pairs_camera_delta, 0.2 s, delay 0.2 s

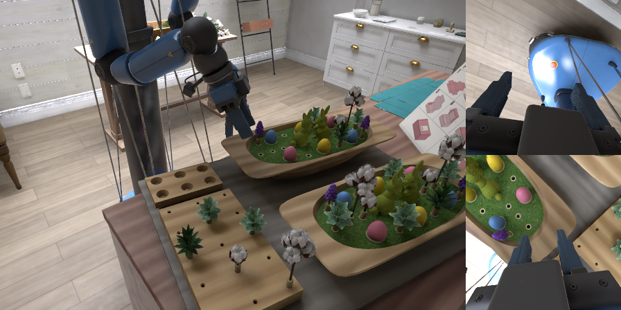R 33 -65 728, 45 77 45, -15 56 -82, 42. L 16 -87 1290, -2 82 57, -59 45 -68, 94. Base. Camera 1339, 2 -82 -57

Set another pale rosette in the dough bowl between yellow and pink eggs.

R: position x=-26 y=+39 z=-39 rotation rx=-0.2 ry=+13.1 rz=+10.2 | L: position x=+0 y=+0 z=+0 | base forward=+0 left=+0 turn_left=+0.0
